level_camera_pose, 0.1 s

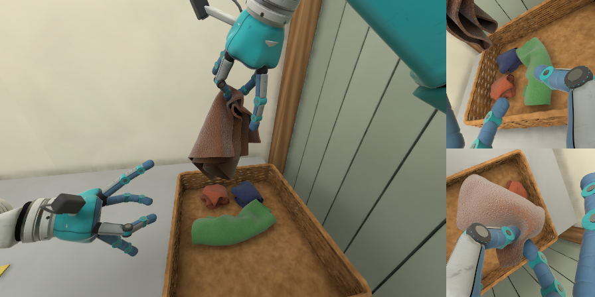R 20 56 314, -28 85 45, 85 0 53, 3, tips 0 -9 121, 76 0 122, 0 7 118, -75 0 122. L -150 258 219, 82 37 43, 51 -14 -85, 40, tips 0 26 123, 96 0 109, 0 -27 124, -96 0 109. Base. Head 9 29. Camera 513, 0 48 88, 100 0 0
R505514328472585545585500553003t500500500i500500500m500500500r500500500 L463564305582537543551486415040t500500500i500500500m500500500r500500500 B500500500 E500500

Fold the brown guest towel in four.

R505514329472585545585500553000t500519487m500478482 L464566308583526549554482418040m500501500r501500501 E500501
